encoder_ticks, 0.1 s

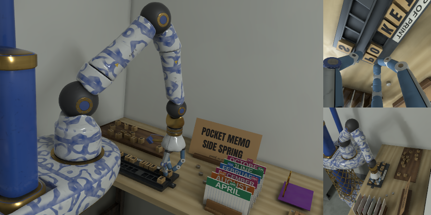R joints 29 37 1 127 1 13 -28, 391 -166 46, 6 -1 -100, 100 -1 6, 26, tips 0 -43 146, 9 5 146, -9 5 147. Torso joints 589. Base. Camera -536 -602 611, 84 46 -30, 51 -86 10
2372,2465,2063,3496,2062,2192,1727,26,0,-43,146,9,5,146,-9,5,147,589,0,0,2048

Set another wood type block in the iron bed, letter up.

2329,2423,2061,3503,2051,2232,1735,27,0,-43,146,8,5,147,-9,6,147,589,0,0,2048
